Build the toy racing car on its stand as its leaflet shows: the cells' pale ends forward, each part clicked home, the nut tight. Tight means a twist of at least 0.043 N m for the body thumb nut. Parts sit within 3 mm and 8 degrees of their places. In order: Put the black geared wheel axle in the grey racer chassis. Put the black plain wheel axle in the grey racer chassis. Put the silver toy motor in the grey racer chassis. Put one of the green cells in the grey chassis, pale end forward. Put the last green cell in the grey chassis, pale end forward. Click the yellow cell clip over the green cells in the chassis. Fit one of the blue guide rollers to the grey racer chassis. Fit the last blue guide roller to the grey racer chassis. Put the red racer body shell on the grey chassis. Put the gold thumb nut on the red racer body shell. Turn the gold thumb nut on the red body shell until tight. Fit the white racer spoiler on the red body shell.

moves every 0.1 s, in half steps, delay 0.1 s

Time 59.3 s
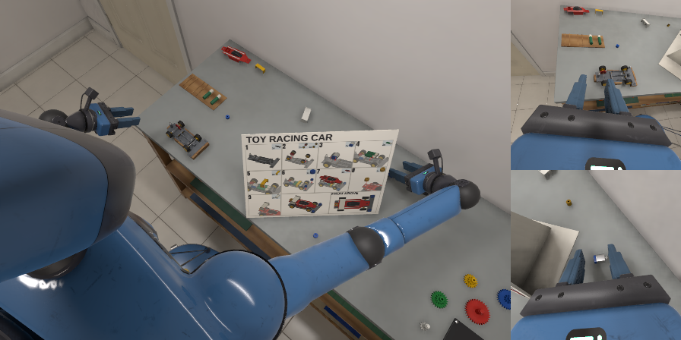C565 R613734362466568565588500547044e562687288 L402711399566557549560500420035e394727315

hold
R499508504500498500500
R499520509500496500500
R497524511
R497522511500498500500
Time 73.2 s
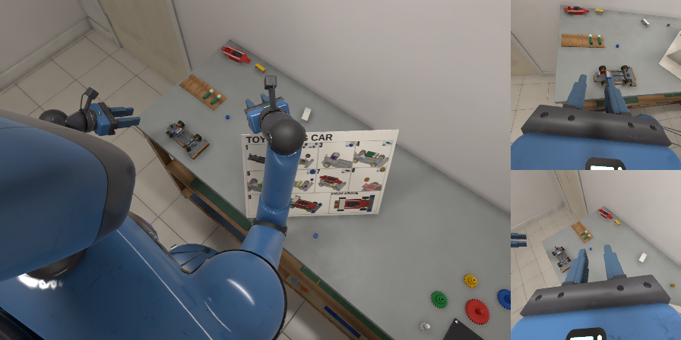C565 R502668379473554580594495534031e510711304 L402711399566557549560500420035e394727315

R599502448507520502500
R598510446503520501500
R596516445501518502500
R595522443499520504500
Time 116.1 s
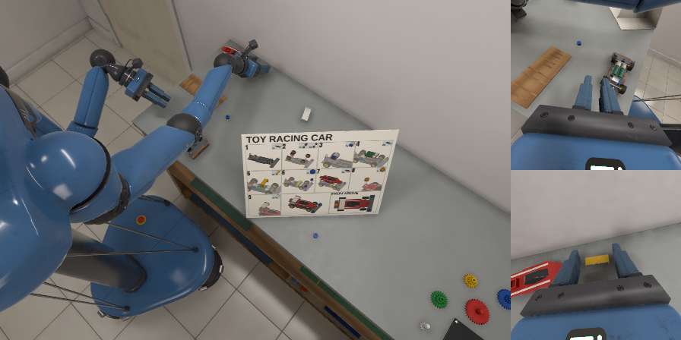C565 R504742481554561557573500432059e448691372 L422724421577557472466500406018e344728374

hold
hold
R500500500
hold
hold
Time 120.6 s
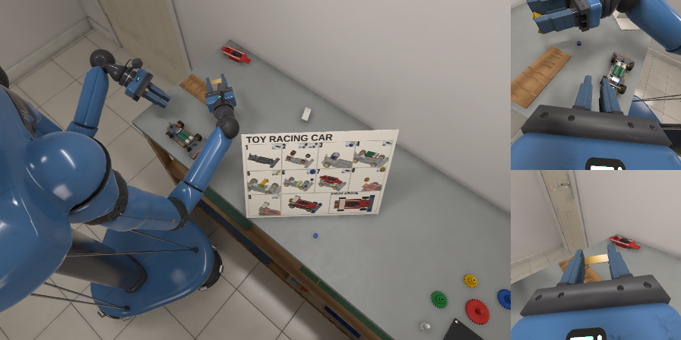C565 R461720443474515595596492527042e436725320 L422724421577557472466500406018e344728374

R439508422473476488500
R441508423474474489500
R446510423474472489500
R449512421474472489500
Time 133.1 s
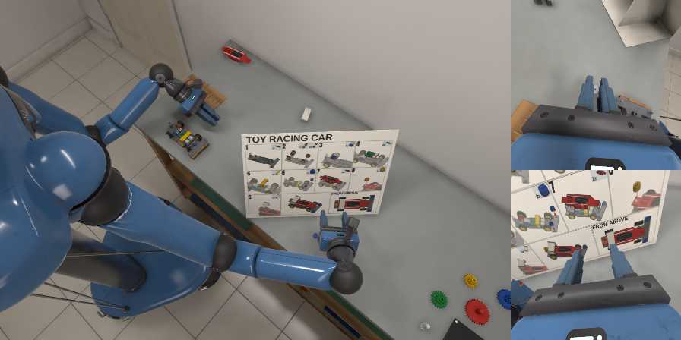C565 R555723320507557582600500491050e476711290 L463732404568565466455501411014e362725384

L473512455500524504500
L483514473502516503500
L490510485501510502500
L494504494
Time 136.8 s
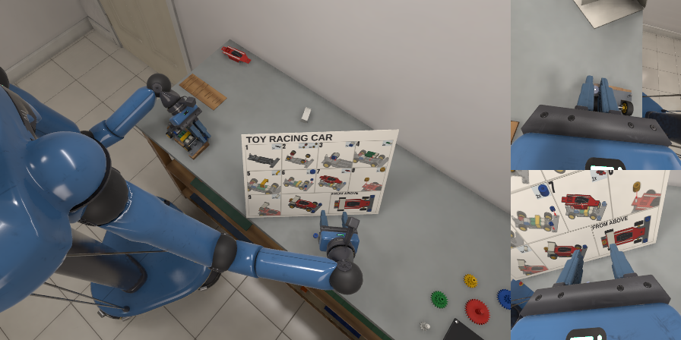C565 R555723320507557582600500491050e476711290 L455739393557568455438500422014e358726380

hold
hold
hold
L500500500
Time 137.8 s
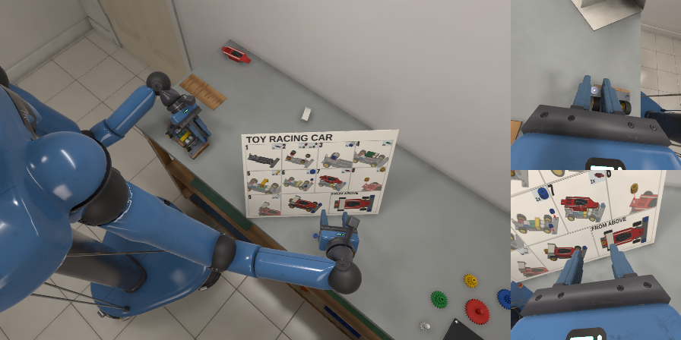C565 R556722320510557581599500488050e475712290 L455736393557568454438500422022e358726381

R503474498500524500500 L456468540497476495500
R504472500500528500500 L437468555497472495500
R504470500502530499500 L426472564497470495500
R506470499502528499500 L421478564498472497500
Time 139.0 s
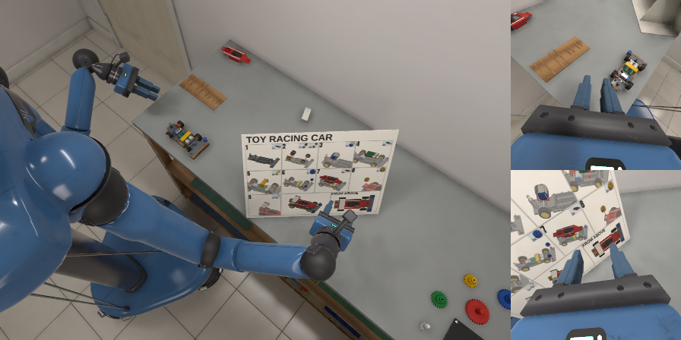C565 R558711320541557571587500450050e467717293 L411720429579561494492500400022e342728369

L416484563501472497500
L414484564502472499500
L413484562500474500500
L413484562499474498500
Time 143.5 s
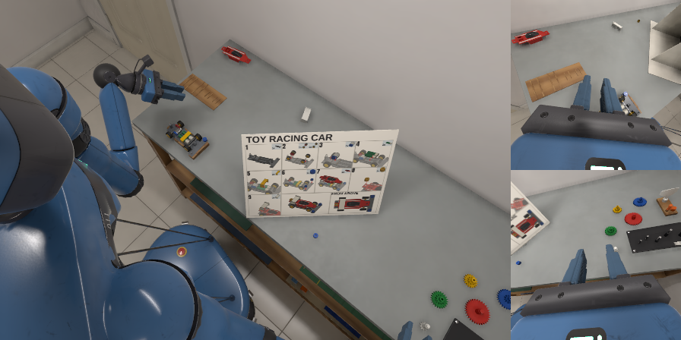C565 R594713245551557564578500438031e501719236 L438711421580557518522500403022e397727348

R442524577500476500500
R439524582502476499500
R439524582502476499500
R438526581501474502500
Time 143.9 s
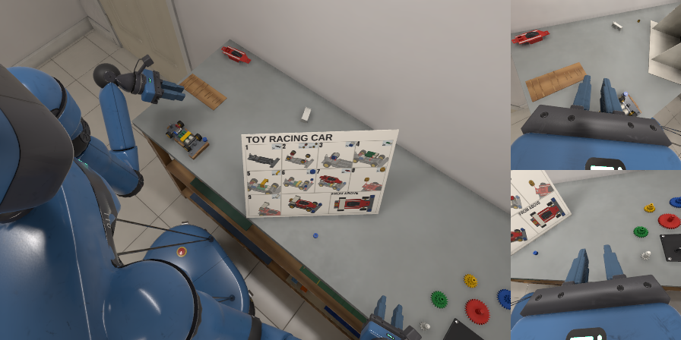C565 R582718262540557571587500451030e492723242 L438711421580557518522500403022e397727348

R437526579501474502500
R437526579500476500500
R439526580502476499500
R439526580502476499500
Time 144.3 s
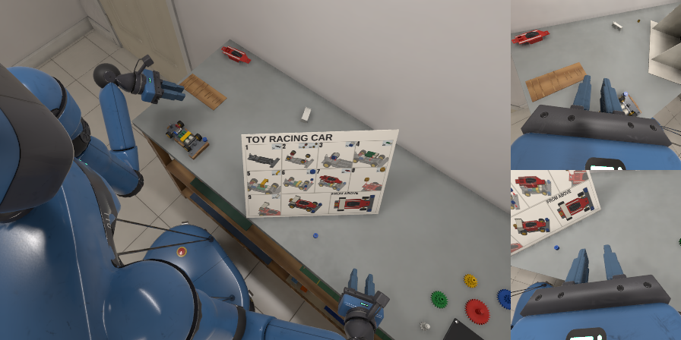C565 R570723278528557577594500466030e483726248 L438711421580557518522500403022e397727348

R438526578500476500500
R438530575501476502500
R440534571503476500500
R449534560503480500500
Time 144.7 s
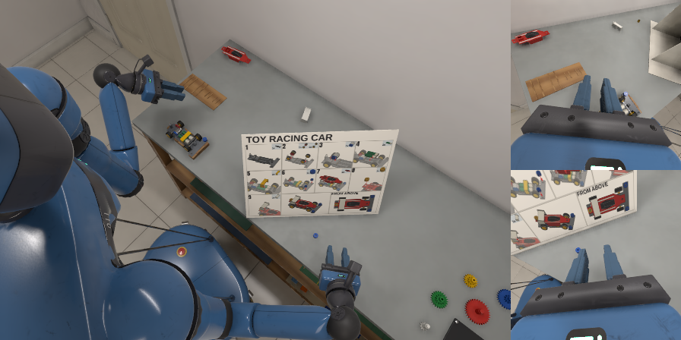C565 R555730297512557582599500486030e474727251 L438711421580557518523500403022e397727348

R461528547501484502500
R475520530500488500500
R485512516500494500500
R492506507
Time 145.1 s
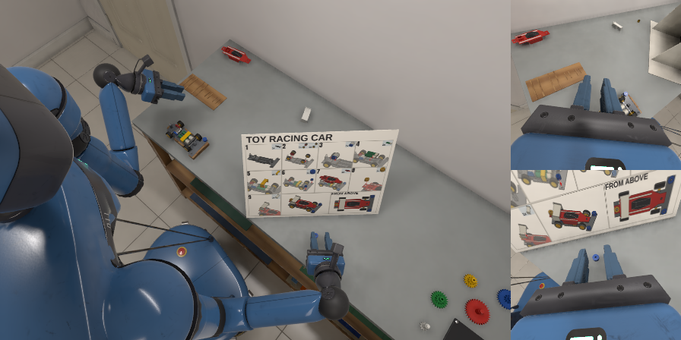C565 R546736308501556583600500498030e469728251 L438711421580557518522500403022e397727348

R497502503
R498500501500498500500
hold
hold
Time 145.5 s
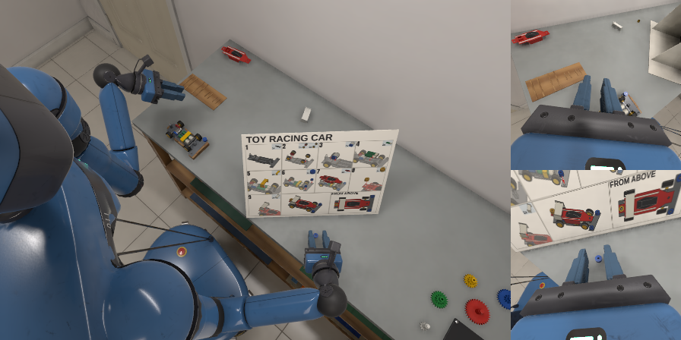C565 R545737309500556583600500500030e469728251 L438711421580557518522500403022e397727348

R502512511
R503524521
R500524516
R498518504
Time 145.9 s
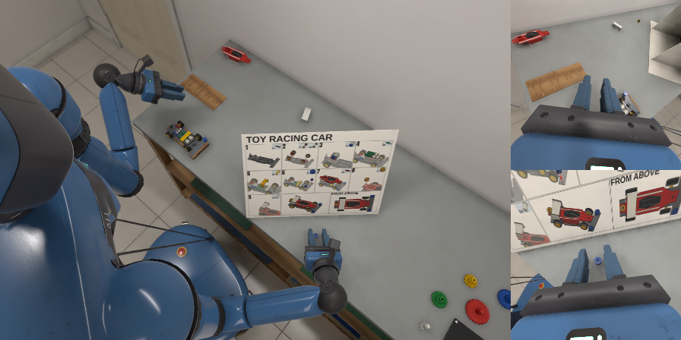C565 R545740312500556583600500500030e469728251 L438711421580557518522500403022e397727348

R499512498
R500508500
R500506500
hold
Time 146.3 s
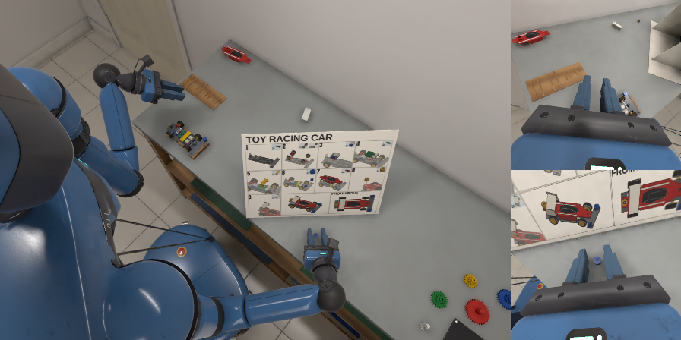C565 R545743312500556583600500500030e468728251 L438711421580557518522500403022e397727348

hold
hold
R500500500500500500470
hold
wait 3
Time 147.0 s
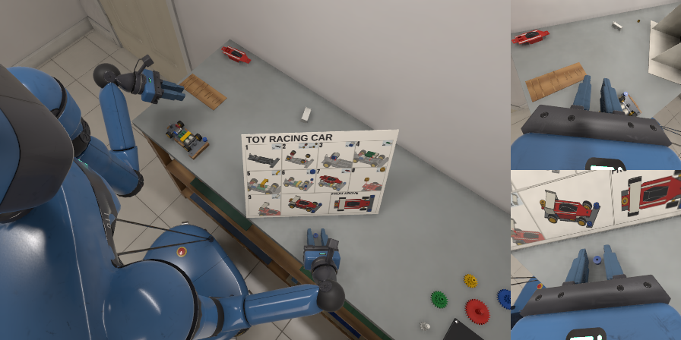C565 R545743312500556583600500500028e468728251 L438711421580557518522500403022e397727348

hold
hold
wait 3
R500488500
R497474500
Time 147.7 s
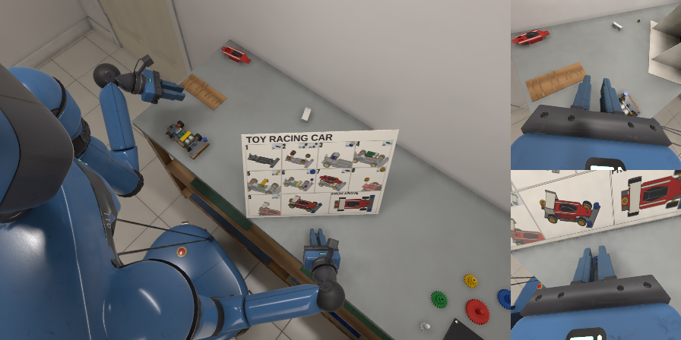C565 R545743312500556583600500500013e468728251 L438711421580557518522500403022e397727348

R479464503502494499500
R454460508502488499500
R425460512501484502500
R403460513501480502500
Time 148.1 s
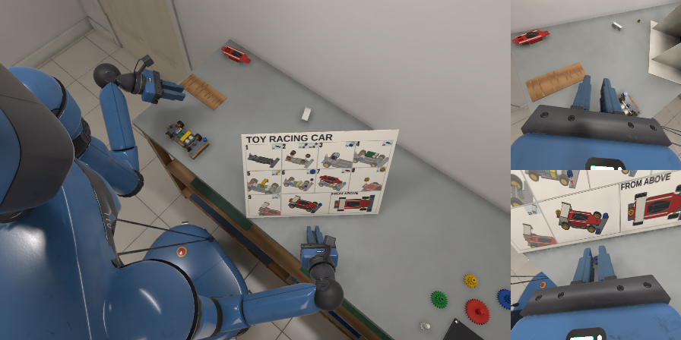C565 R542738313498556583600499503013e467728251 L438711421580557518522500403022e397727348

R393464514501480502500
R391470515501482502500
R391472518503482503500
R391474521503482503500
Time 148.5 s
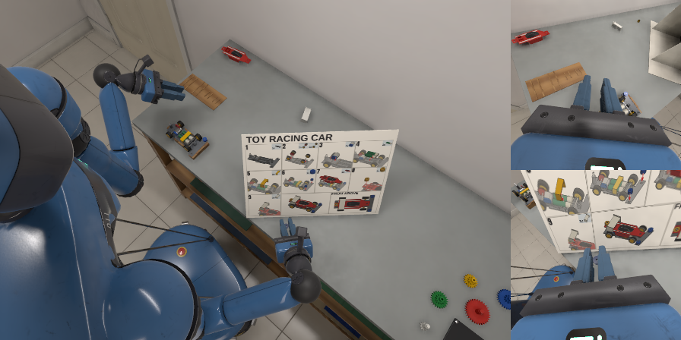C565 R518729316486556582598500517013e455727248 L438711421580557518522500403022e397727348

R391478524503480503500
R390480529505480503500
R394482537504480505500
R398486544503480503500
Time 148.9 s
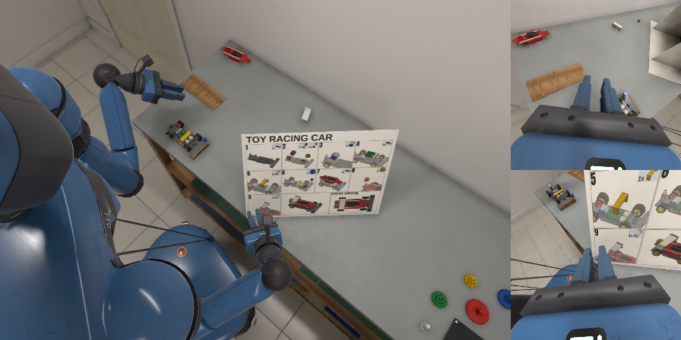C565 R494724322473554580595501531013e445725240 L438711421580557518522500403022e397727348

R406492556501480502500
R411498565501482502500
R418504574503484500500
R424506580503486500500
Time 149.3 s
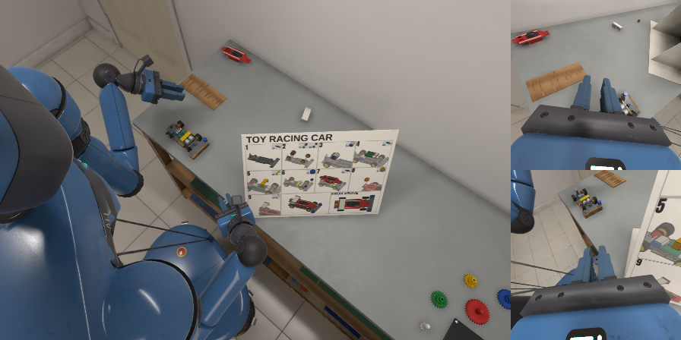C565 R473722334461553576590502544013e451725233 L438711421580557518522500403022e397727348

R429510586503488500500
R436512591502490499500
R443516593499492498500
R444518594499492498500
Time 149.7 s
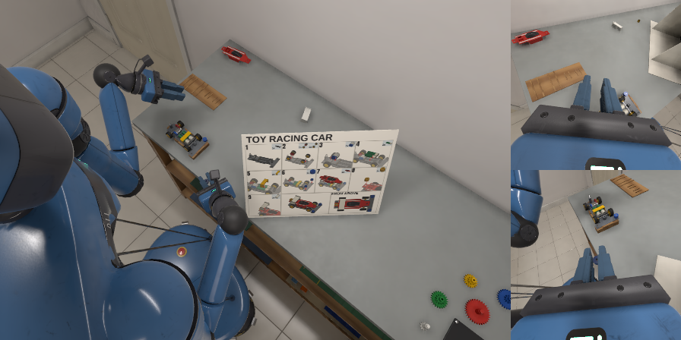C565 R457724352455552572585501553013e462727241 L438711421580557518523500403022e397727348

R447522594500492497500
R450526592500494497500
R459526578497496497500
R470524560497496497500
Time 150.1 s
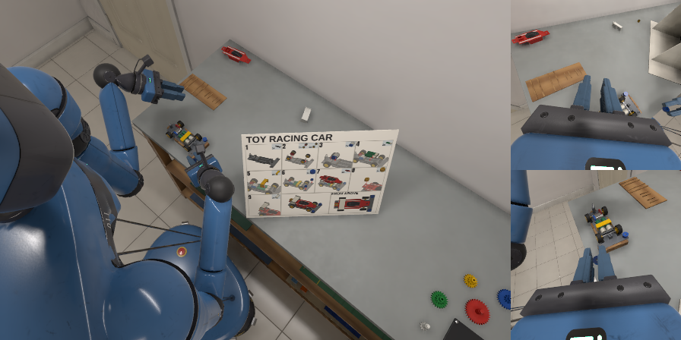C565 R447728370452554569582500557013e466727258 L438711421580557518523500403022e397727348

R482518540
R489512523
R494506511500500500500
R498502504
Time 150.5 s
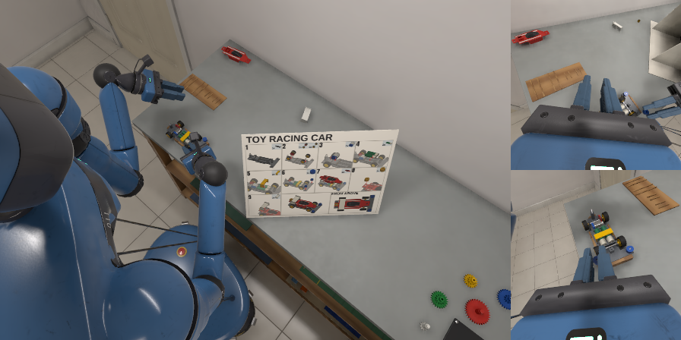C565 R441733382451555567581500559013e466726266 L438711421580557518522500403022e397727348

R500500503
hold
hold
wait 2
R503508500499498498500
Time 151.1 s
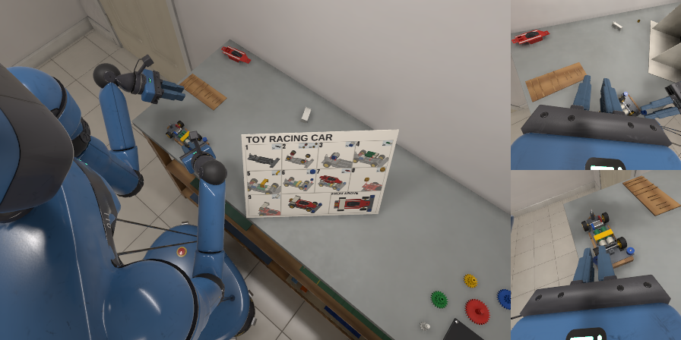C565 R441733383451555567581500559013e466726267 L438711421580557518522500403022e397727348

R504516499
R503514500
R500510500
R500508500
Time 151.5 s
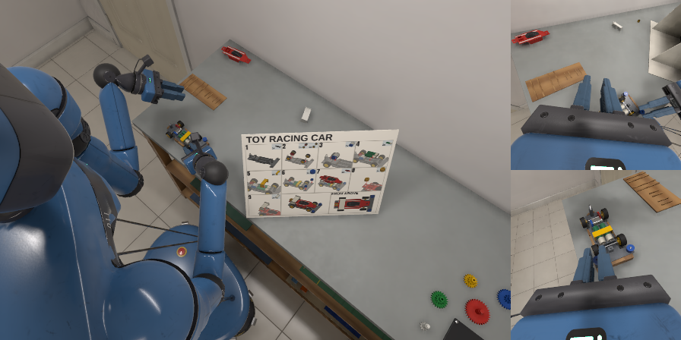C565 R441736383451556567580500560013e466726267 L438711421580557518522500403022e397727348

R500508500
hold
hold
hold
R499504498
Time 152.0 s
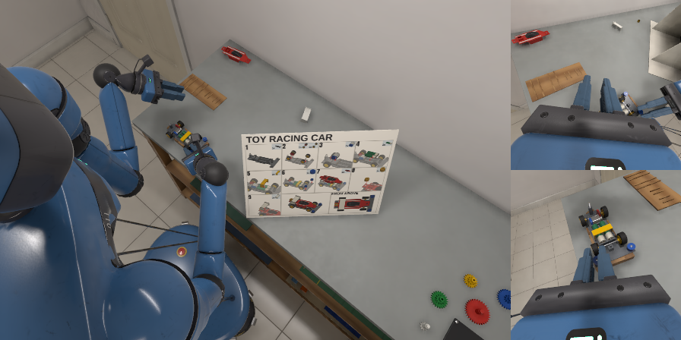C565 R441737383451556567580500560013e466726267 L438711421580557518522500403022e397727348

R499506498
R500508500
R500508500
R502506499
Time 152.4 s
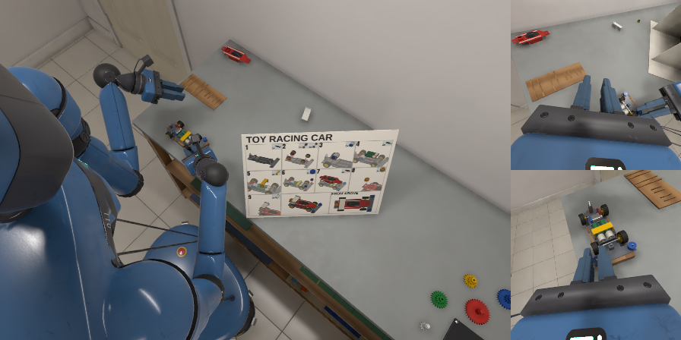C565 R441739383451556567580500560013e466726266 L438711421580557518522500403022e397727348

hold
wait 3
R500500500
R500496500
hold
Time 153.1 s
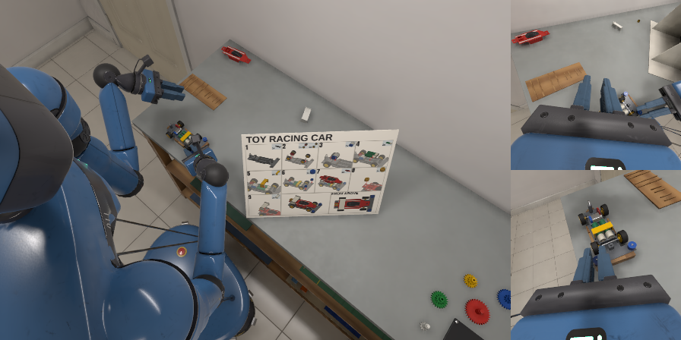C565 R441739383451556567580500560013e466726266 L438711421580557518522500403022e397727347

hold
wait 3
R502500499500500500514
R502502499500500500507
hold
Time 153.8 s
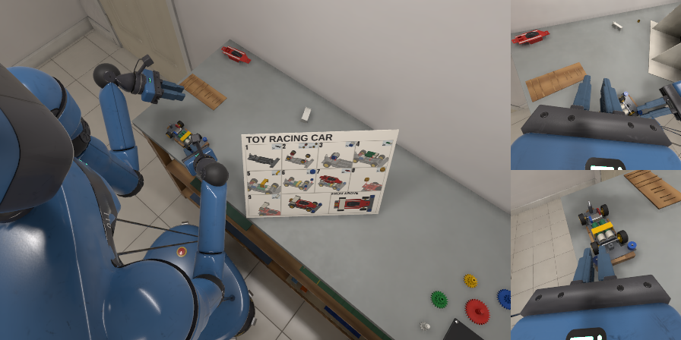C565 R441738383451556566580500560013e466726266 L438711421580557518522500403022e397727348

hold
R500500500
hold
hold
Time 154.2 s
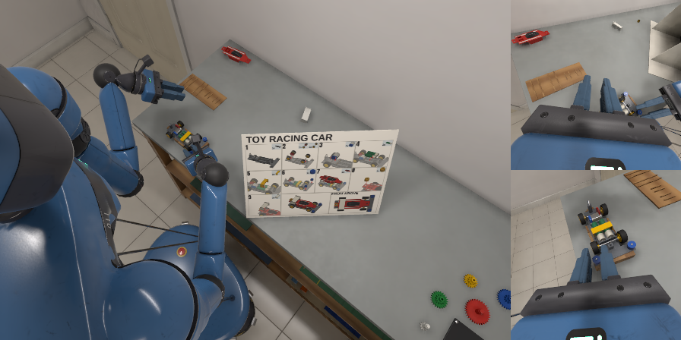C565 R441739383451556566580500560020e466726266 L438711421580557518522500403022e397727348

hold
R500484500 L505502514500496500504
R500468500 L511506530500492500500
R503452500 L519510549500486500500
R508438501500504500500 L525512565500482500500
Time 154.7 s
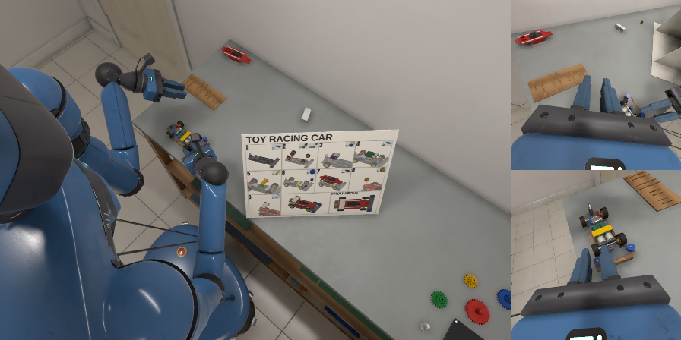C565 R441735383451556567580500560020e466726267 L439712424579557521525500403022e398727349

R518420503499508498500 L529516578500478500500
R528408505499510498500 L532518589500474500500
R535402504499510498500 L535518594500472500500
R537402502497510497500 L535520594500472500500
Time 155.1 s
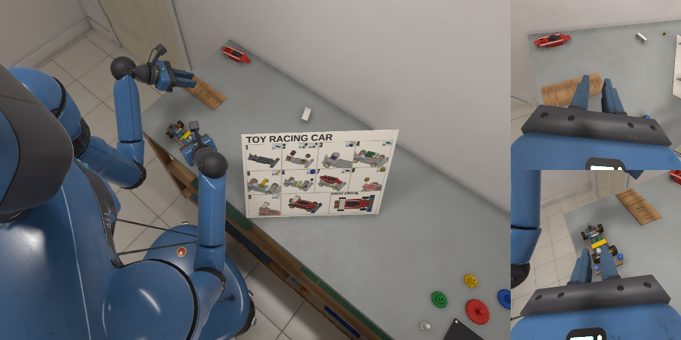C565 R445719383455557569583499556020e467725273 L446715441575557532540499408026e399726355

R541402504497512497500 L533520593501472502500
R542404506499512498500 L533518593501472502500
R551408506499510498500 L535518594502472499500
R558412505499510498500 L533518593502472499500
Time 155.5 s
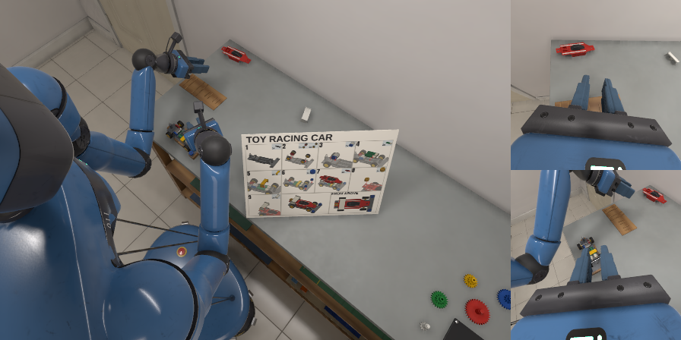C565 R454697384462558572588499548020e470720286 L453720461567558547558499418026e403723364

R569420506500510500500 L535520592501472502500
R575430506501508502500 L535518592501472502500
R569446506500506503500 L533518593503472500500
R556462504500504503500 L532518589502472499500
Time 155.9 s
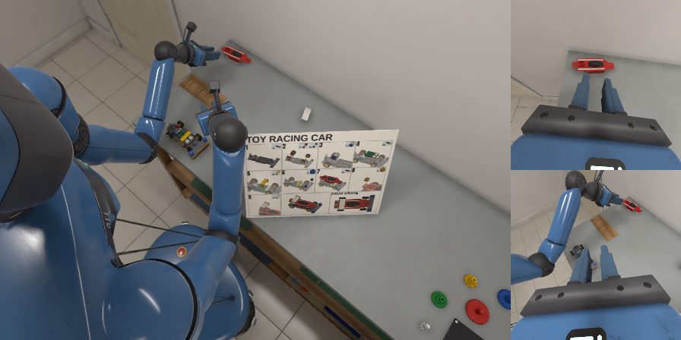C565 R469680385467558574591499542020e477713299 L461724481556558559573500431026e409718374

R540476503501504502500 L528516574500476500500
R523486502 L520510559501482502500
R510492499 L511506540503486500500
R504496499 L507502523502492499500
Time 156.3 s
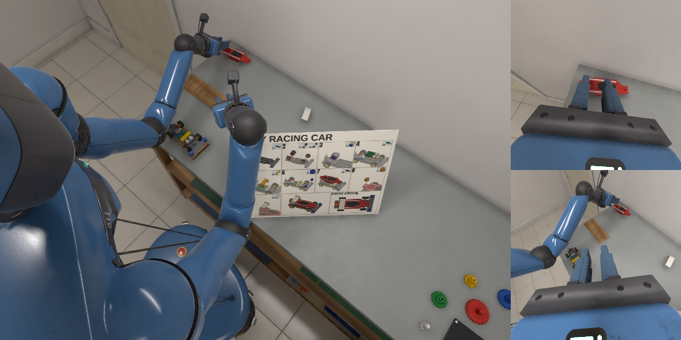C565 R478674386468558575592500539020e483709303 L468728498545558568583500445026e415712384

L504500510500496500500
L501498504
hold
hold
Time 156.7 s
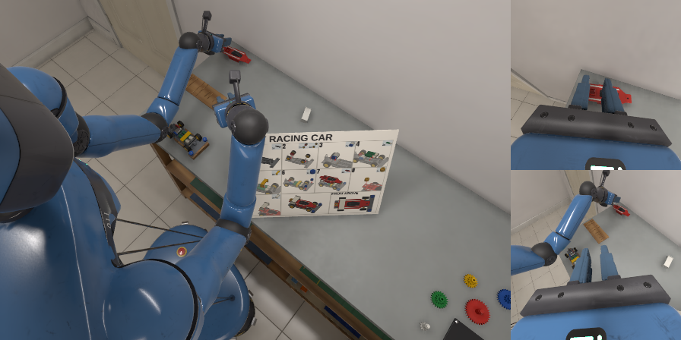C565 R479673386468558575592500539020e484709303 L469728501542557570585500448026e417710386

L500500500
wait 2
L501514504
L502530511
L503536513
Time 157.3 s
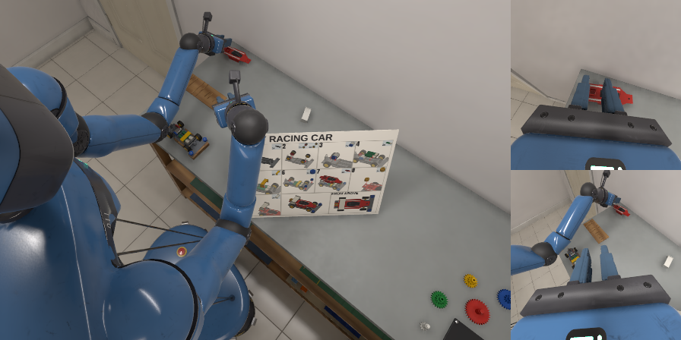C565 R478673386468558575592500539020e484709303 L469731502542558570585500448026e417710387

L502534511
L502526506
L501518502
L500512500
